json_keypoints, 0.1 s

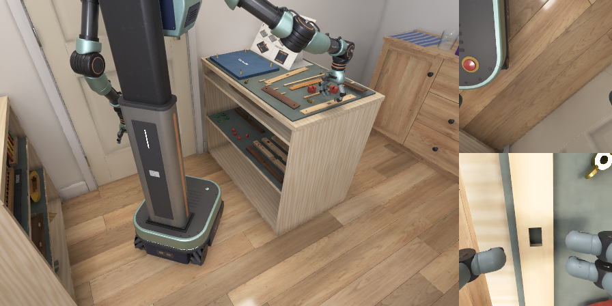R 336 -701 842, 0 0 -100, 70 71 0, 46, tips 0 -32 129, 12 31 131, -12 31 131. L 80 284 549, 0 6 -100, 3 100 6, 126, tips 0 75 145, 12 -74 147, -12 -74 147. Base. Camera -967 -564 1480, 75 21 -62, 27 -96 0
{"right": {"points": [335.9, -701.8, 961.9, 312.6, -724.9, 841.9, 358.7, -678.0, 841.9], "thumb": [0.0, -31.8, 129.3], "index": [11.5, 31.0, 130.8], "middle": [-11.5, 31.3, 130.7]}, "left": {"points": [80.0, 277.1, 669.0, 81.5, 357.3, 553.7, 77.5, 211.6, 544.7], "thumb": [0.0, 75.1, 145.4], "index": [11.5, -74.1, 146.5], "middle": [-11.5, -74.1, 146.5]}, "base": [0.0, 0.0, 0.000]}

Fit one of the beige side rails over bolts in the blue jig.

{"right": {"points": [336.4, -701.3, 937.5, 313.1, -724.9, 817.6, 359.2, -678.0, 817.4], "thumb": [0.0, -31.7, 129.3], "index": [11.5, 31.1, 130.7], "middle": [-11.5, 31.4, 130.6]}, "left": {"points": [80.1, 277.1, 669.0, 81.5, 357.2, 553.6, 77.6, 211.5, 544.9]}, "base": [0.0, -0.2, 0.000]}
